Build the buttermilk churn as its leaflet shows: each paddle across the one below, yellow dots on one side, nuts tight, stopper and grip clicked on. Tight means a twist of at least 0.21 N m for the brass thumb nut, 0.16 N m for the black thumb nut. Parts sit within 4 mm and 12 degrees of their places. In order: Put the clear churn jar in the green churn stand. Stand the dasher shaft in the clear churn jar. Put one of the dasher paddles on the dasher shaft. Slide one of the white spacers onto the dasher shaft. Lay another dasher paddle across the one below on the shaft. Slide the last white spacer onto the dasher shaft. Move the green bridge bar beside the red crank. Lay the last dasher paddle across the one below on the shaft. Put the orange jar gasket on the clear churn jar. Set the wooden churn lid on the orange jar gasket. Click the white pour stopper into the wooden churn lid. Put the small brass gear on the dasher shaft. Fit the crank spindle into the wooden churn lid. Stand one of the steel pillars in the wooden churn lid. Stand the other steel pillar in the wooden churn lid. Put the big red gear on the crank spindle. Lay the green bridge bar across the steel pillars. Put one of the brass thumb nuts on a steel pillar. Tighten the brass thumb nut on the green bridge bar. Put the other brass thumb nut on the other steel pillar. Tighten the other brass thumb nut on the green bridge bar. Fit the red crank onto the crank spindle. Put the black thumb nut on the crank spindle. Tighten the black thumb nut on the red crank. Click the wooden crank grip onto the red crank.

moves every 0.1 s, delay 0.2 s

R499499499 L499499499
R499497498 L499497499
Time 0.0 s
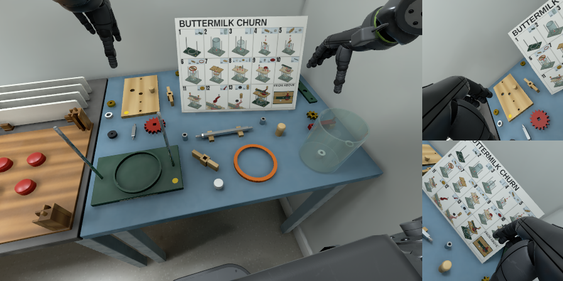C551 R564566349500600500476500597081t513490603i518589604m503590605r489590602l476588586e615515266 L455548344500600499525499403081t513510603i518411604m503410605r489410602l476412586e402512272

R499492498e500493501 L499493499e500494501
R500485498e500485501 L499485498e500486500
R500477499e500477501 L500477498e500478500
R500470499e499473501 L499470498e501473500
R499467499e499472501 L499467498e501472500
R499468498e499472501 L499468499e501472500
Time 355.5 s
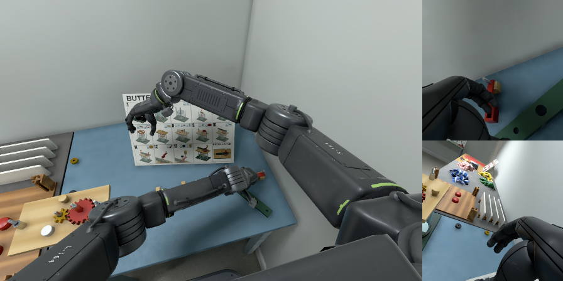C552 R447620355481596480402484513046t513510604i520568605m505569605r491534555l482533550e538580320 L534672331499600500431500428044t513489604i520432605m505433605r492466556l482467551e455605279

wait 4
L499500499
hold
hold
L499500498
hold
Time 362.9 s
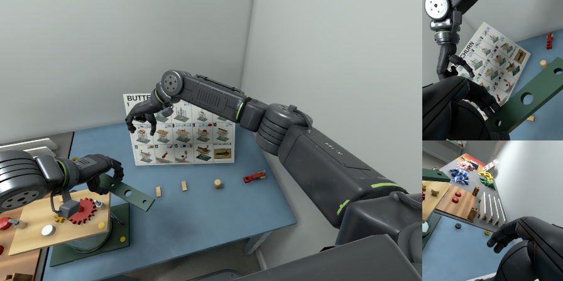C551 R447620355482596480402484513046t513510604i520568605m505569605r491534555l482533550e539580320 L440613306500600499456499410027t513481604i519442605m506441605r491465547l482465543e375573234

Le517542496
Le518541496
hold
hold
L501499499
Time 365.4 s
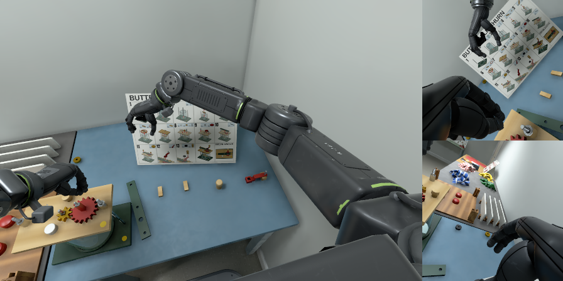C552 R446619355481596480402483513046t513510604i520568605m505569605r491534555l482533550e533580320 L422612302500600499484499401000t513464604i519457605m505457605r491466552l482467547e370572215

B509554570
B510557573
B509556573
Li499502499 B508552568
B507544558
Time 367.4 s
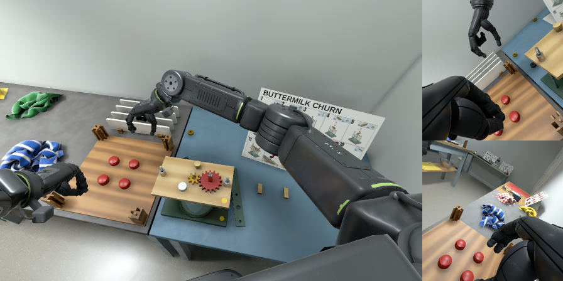C551 R447620355481596480402484513046t513510604i520568605m505569605r491534555l482533550e539580320 L423612302500600500484500401000t513464604i520457605m505458605r492466551l482466546e374572218

R538522500503498498500i500499500m500499500
R555532500504497497500
R559534500504497497500
R559535498504497497500
R557536497504497497500e542512490
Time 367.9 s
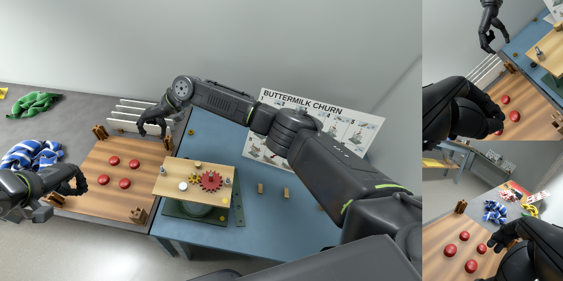C551 R459627355484597483402486510044t513511604i520568605m505568605r491534555l482533550e551585319 L423612302500600500484500401000t513464604i520457605m505458605r492466551l482466546e375572218

R556536495504497496500
R556536493504496496500
R556536490504496496500
R556536489504496497500
R556537487504497496500
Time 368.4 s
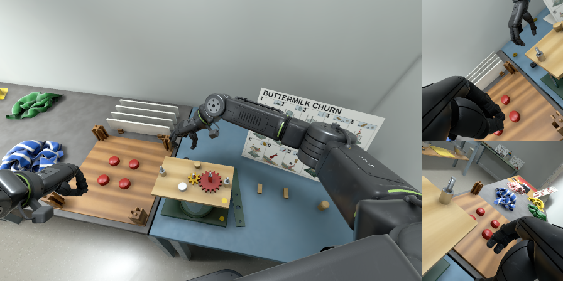C551 R480641354489599488401490506044t513511604i520568605m505568605r491534555l482533550e566589315 L423613302500600500484500401000t513464604i520457605m505458605r492466551l482466546e375572218

R555537485504497496500
R554538483504497496500
R553538482504497496500
R551538480504497496500e529503480
R549536480504496496500
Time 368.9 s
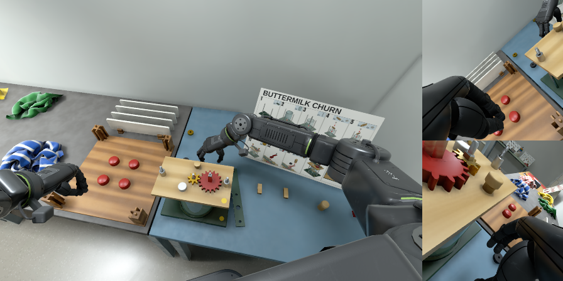C551 R505658349495600494400495500044t513511604i520568605m505568605r491534555l482533550e584594305 L423613302500600500484500401000t513464604i520457605m505458605r492466551l482466546e374572218

R542531481504497497500
R534525485503497498500
R521515490
R511507495501499499500
hold
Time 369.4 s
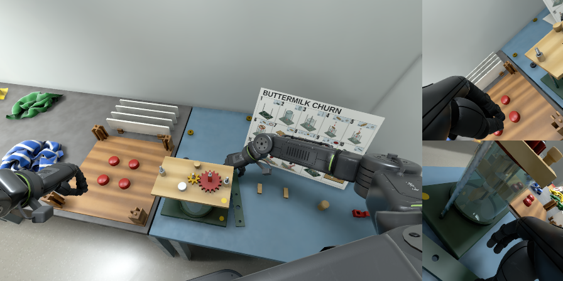C551 R523672342499600500400499496044t513511604i520568605m505568605r491534555l482533550e593595298 L423612302500600500484500401000t513464604i520457605m505458605r492466551l482466546e374572218

hold
hold
hold
R500507500
R500514501500501500500
R500519500
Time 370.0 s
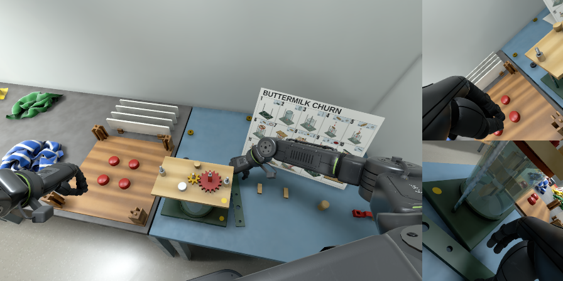C551 R525673341500600500400500495044t513511604i520568605m505568605r491534555l482533550e593595297 L423612302500600500484500401000t513464604i520457605m505458605r492466551l482466546e374572218

R500519500
R500518499
R500516499t500503500i500497500m500497500
R500511499t500505500i500495500m500495500
Ri500495500m500495500
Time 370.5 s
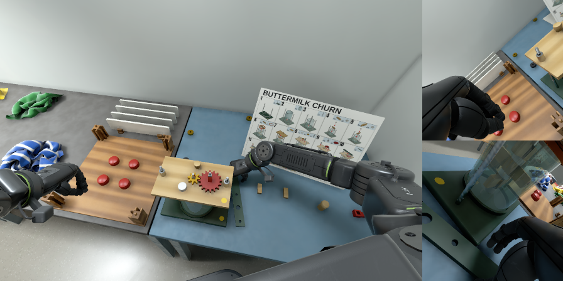C551 R525680341500600500400500496044t513511604i520568605m505568605r491534555l482533550e589599297 L423612302500600500484500401000t513464604i520457605m505458605r492466551l482466546e374572218

Rt500504500i500495500m500495500
Rt500504500i500495500m500495500
Rt500504500i500495500m500495500
Rt500504500i500494500m500495500
Rt500505500i500494500m500501500
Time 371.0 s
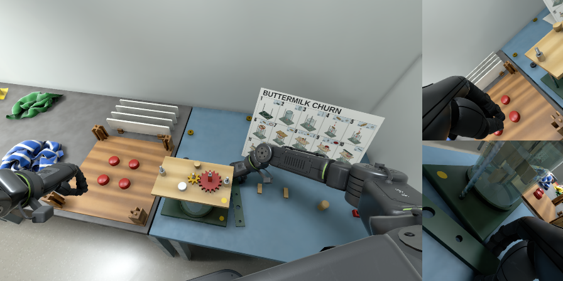C551 R525683342500600500400500496033t513516605i520562606m505561605r491534555l482533550e588600297 L423613302500600500484500401000t513464604i520457605m505458605r492466551l482466546e374572218

Rt499500500i500496500
Rt500506499i499497499m500497499
Rt501512497i499494498m500493498r500500498l501500498
Rt501517496i499491497m500491497
Rr500500497
R501495499i499491498l500500498
R501489499r500500498
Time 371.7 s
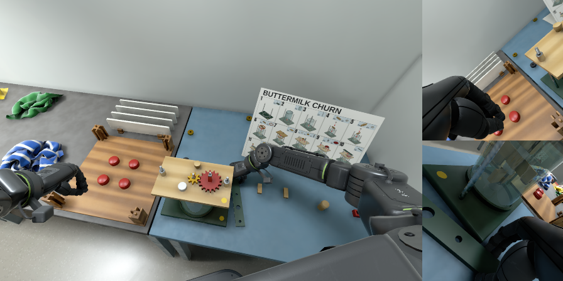C551 R525683342500600500400500496028t513518604i520558605m505558605r492534554l482533548e588600297 L423612302500600500484500401000t513464604i520457605m505458605r492466551l482466546e374572218

R501480499r500500498l500500498
R500475499
R500479499r500500498l500501498
hold
Rm500493498r500500498l500501498
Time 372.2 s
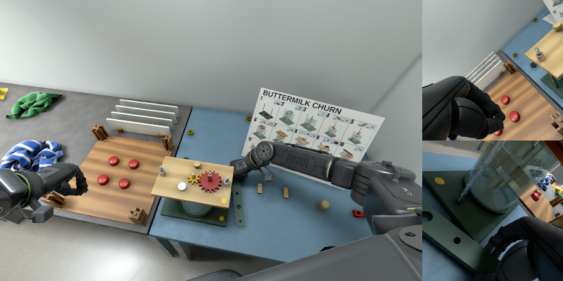C551 R525677341500600500400500496027t513518605i520558605m505558605r492534551l482533546e592597297 L423612302500600500484500401000t513464604i520457606m505458605r492466551l482466546e374572218

hold
hold
Rr500501499l500501499
R500495501499499500500
R501478510497494502500
R501459521495489503500e493486519
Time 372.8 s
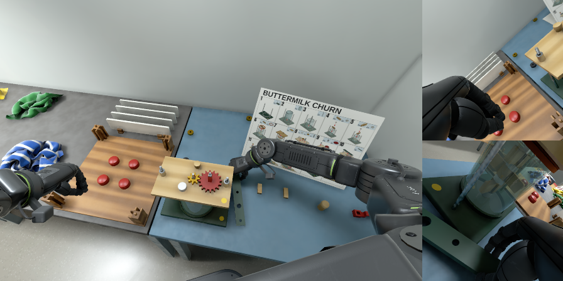C551 R525675341500600500400500496027t513518605i520558605m506558605r492534548l482535543e592596297 L423612302500600500484500401000t513464604i520457605m505458605r492466551l482466546e374572218

R501444529493484505500r500501499e487481525
R501438532492482505500t501515496m499491497e481479529
R499436531491481506500t500506498i500497499m499495499e475478531
R498438527491482505500t499492504i501503502m500503503r500499508l501497507e473474533
R497455517493487504500t499494504i501501502m500500503e480479524
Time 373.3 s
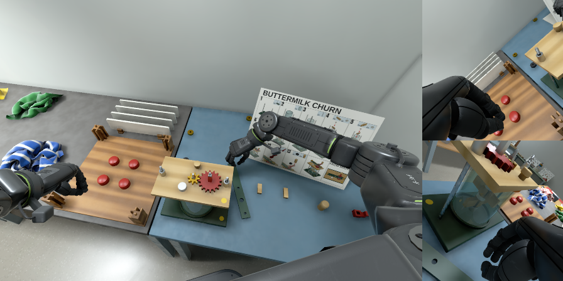C551 R525655352495599490403493476003t514534601i519549603m505550602r492535547l482536543e587589306 L423613302500600500484500401000t513464604i520457605m505458605r492466551l482466546e374572218

Rt499496503i501500502m500499502r500499507
Rt500504500i500496500m500496500l500500502
Rt500505500i500495500m500495500
Rt500505500i500494500m500495500
Rt500504500i500495500m500495500
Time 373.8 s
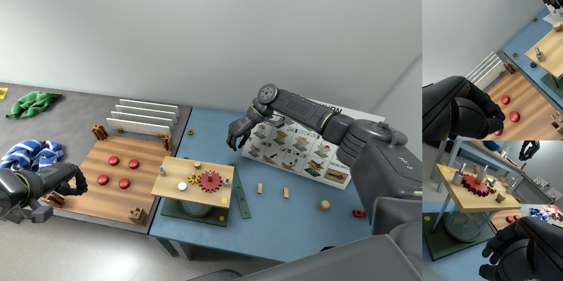C551 R524643356493598484407488466005t513531604i520548605m505548605r492534556l482533550e583584312 L423612302500600500484500401000t513464604i520457605m505458605r492466551l482466546e374572218

R500494498t500493500i500507500m500507500
R501484496501501500500t500487500i500514500m500514500e509489501
R502488492502502499500t500481500i501521500m500516500e516488496
R503511484505505498500t500483500i500517500m500516500e519496491
R504538478506507497500m500511500e517511484
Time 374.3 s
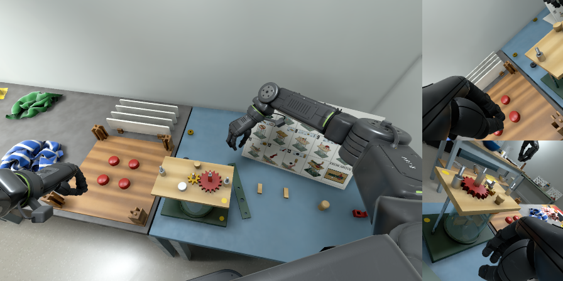C551 R524640355493599485407488466022t513522605i520557606m505557605r492534556l482533550e585581312 L423612302500600500484500401000t513464604i520457606m505458605r492466551l482466546e374572218

R505554474507509496500e515520480
R505558474507509497500e511522480
R505558475507509497500
R504554477507508497500
R503545480506506497500
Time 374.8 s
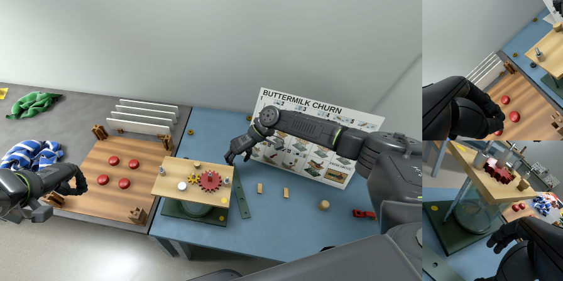C551 R526660347497600494403496477044t513511605i520568606m505568605r492534556l482533550e591587304 L423612302500600500484500401000t513464604i520457605m505458605r492466551l482466546e374572218

R502532485504504498500
R502517491
R501507496
R501501498501501500500
R500500499
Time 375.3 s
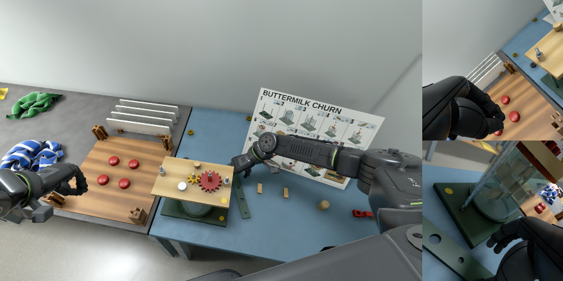C551 R527673341500600499402500482044t513511605i520568606m505568605r492534556l482533550e592592301 L423612302500600500484500401000t513464604i520457605m505458605r492466551l482466546e374572218

hold
hold
R500507500
R500515500
R500520500
R501519500
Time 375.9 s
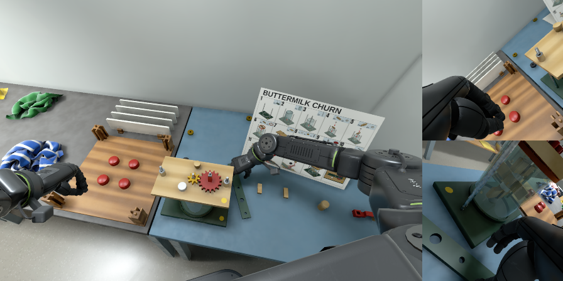C551 R527674341500600500401500483044t513511605i520568606m505568605r492534556l482533550e591594300 L423612302500600500484500401000t513464604i520457605m505458605r492466551l482466546e374572218

R500517500
R501516499t500504500i500497500m500497500
R500511499t500506500i500495500m500495500
Ri500495500m500495500
Rt500505500i500494500m500495500
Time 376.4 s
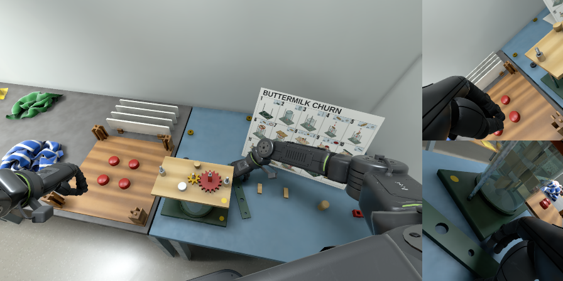C551 R527682342500600500401500483041t513512605i520566606m505566605r492534556l482533550e587598300 L423612302500600500484500401000t513464604i520457605m505458605r492466551l482466546e374572218

Ri500494500m500495500
Rt500504500i500494500m500495500
Rt500505500i500493500m500497500
Ri499493500m500501500
Rt499500500i499492500
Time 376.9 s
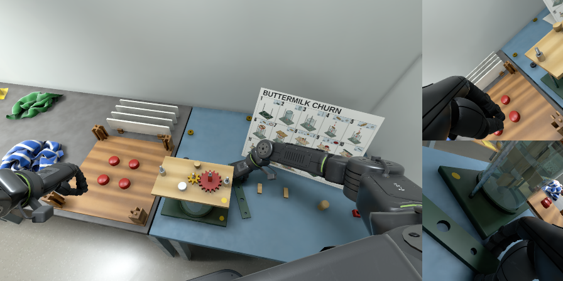C551 R527682342500600500401500483030t513517605i521560606m505559606r492534556l482533550e587598300 L423612302500600500484500401000t513464604i520457605m505458605r492466551l482466546e374572218

Rt500504499i499495499m500497499
R502502499500499499500t500510498i499493498m500494499r500500499l500500499
Rt501516496i499490497m500492498r500500497l500500498
R502501500t501517496i499489497m500492498l501500498
R502496499l501500498
R502490499r500500498l501500498
